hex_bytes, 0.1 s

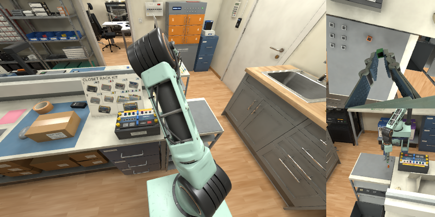R 56 508 592, 1 100 1, -58 0 82, 16. Base. Camera 676, 0 72 69, 100 0 0

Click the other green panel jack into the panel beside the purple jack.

95E8117D77FD80D904FFF800800800
